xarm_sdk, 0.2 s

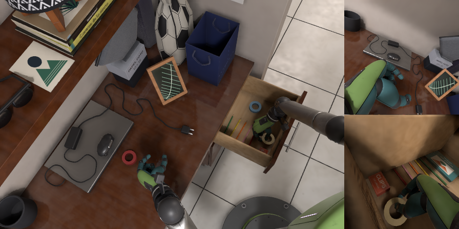R 442 -180 18, -39 0 -92, 39 91 -17, 3, tips 15 32 125, 16 57 126, 6 43 74, -10 40 66, -21 39 60. L 496 312 454, 62 -58 -52, -57 -79 20, 27, tips 15 -16 125, 15 -74 126, 6 -43 74, -10 -40 66, -22 -39 59. Camera 189 307 1447, 38 -11 -92, -49 -87 -10
right.set_servo_cartesian([442.2, -179.8, 17.8, -169.7, -20.3, 153.1])
right.set_gripper_position(26)
right.move_thumb(14.9, 32.0, 124.6)
right.move_index(16.0, 56.6, 126.5)
right.move_middle(6.2, 43.4, 74.4)
right.move_ring(-9.6, 40.4, 66.4)
right.move_little(-21.2, 38.9, 59.6)
left.set_servo_cartesian([495.8, 312.0, 453.9, 158.5, -56.2, -17.7])
left.set_gripper_position(239)
left.move_thumb(15.3, -16.5, 124.7)
left.move_index(15.4, -73.7, 125.5)
left.move_middle(6.0, -43.3, 74.0)
left.move_ring(-9.8, -39.9, 66.1)
left.move_little(-21.6, -38.6, 59.3)

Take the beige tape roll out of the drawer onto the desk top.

right.set_servo_cartesian([442.2, -180.3, 23.8, -169.7, -20.3, 153.1])
right.set_gripper_position(0)
right.move_thumb(15.3, 38.9, 122.1)
right.move_index(16.9, 49.1, 122.8)
right.move_middle(6.2, 43.4, 71.9)
right.move_ring(-9.6, 40.4, 63.9)
right.move_little(-20.6, 38.9, 57.6)
left.set_servo_cartesian([503.2, 288.2, 428.4, 166.1, -51.2, -25.6])
left.set_gripper_position(173)
left.move_thumb(15.2, -20.5, 124.7)
left.move_index(15.4, -69.8, 125.5)
left.move_ring(-9.8, -40.1, 66.3)
left.move_little(-21.5, -38.6, 59.2)
